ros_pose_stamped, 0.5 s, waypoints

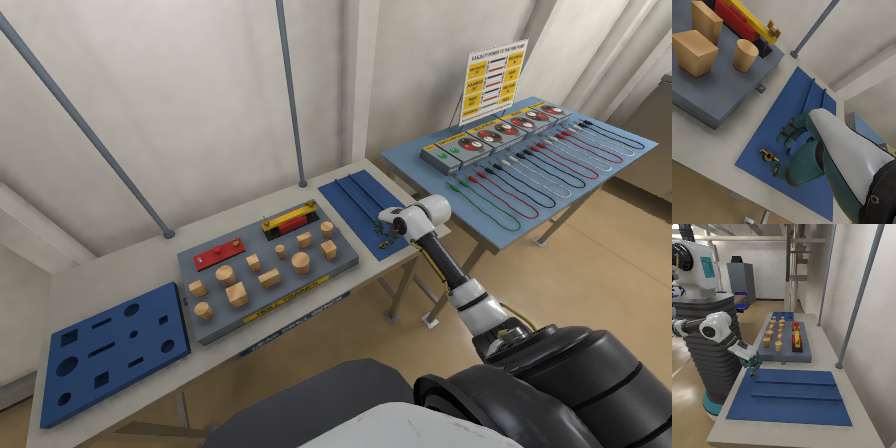R 464 -375 36, 0 0 -100, 98 18 0, 29, tips 15 25 124, 24 69 126, 6 69 125, -10 40 66, -22 39 60. Base. Head -23 49. Camera 62 -36 672, 61 -25 -75, -39 -92 0
pose: {position: {x: 0.4643, y: -0.3746, z: 0.0355}, orientation: {x: -0.639, y: -0.769, z: 0.001, w: 0.002}}
gripper: {position: 0.0290}
thumb: {thumb_x: 0.0148, thumb_y: 0.0247, thumb_z: 0.1244}
index: {index_x: 0.0238, index_y: 0.0688, index_z: 0.1257}
middle: {middle_x: 0.0063, middle_y: 0.0687, middle_z: 0.1253}
ring: {ring_x: -0.0098, ring_y: 0.0402, ring_z: 0.0662}
little: {little_x: -0.0217, little_y: 0.0390, little_z: 0.0596}
base: {forward: 0.0000, left: 0.0000, turn_left: 0.000}
head: {pan: -0.398, tilt: 0.850}

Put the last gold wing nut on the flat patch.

pose: {position: {x: 0.4673, y: -0.3737, z: -0.0086}, orientation: {x: -0.653, y: -0.757, z: 0.001, w: 0.001}}
gripper: {position: 0.0292}
thumb: {thumb_x: 0.0148, thumb_y: 0.0248, thumb_z: 0.1244}
middle: {middle_x: 0.0063, middle_y: 0.0692, middle_z: 0.1256}
ring: {ring_x: -0.0098, ring_y: 0.0402, ring_z: 0.0663}
little: {little_x: -0.0215, little_y: 0.0390, little_z: 0.0597}
base: {forward: 0.0001, left: -0.0001, turn_left: -0.001}
head: {pan: -0.395, tilt: 0.851}
